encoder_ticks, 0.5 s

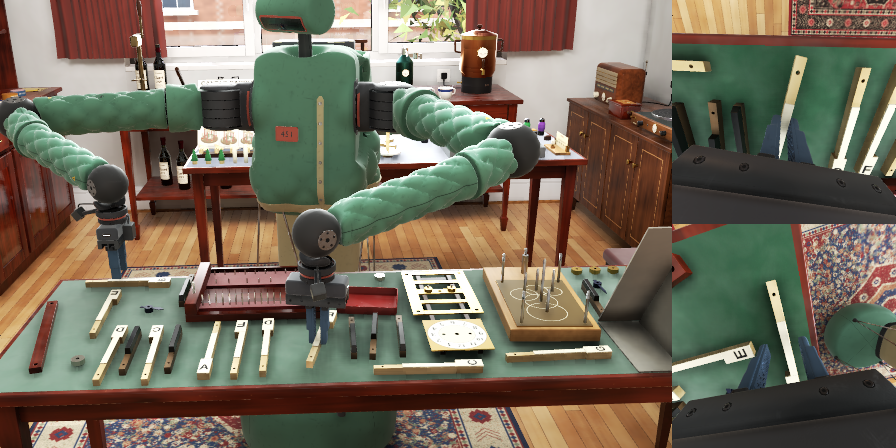R joints 93 73 -103 126 84 -81 -43, 595 -376 843, 0 0 -100, -99 -12 0, 40. L joints 91 33 -99 88 -89 81 50, 870 127 842, 0 -1 -100, -7 -100 1, 11. Torso joints 578. Base. Camera 2026 288 1490, -93 -10 -34, -10 99 -1
3105,2879,881,3485,3009,1122,1557,40,3080,2428,921,3047,1031,2965,2618,11,578,0,0,2048

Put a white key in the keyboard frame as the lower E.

3105,2879,881,3485,3009,1122,1557,40,3130,2441,932,3126,1065,3006,2712,0,578,0,0,2048
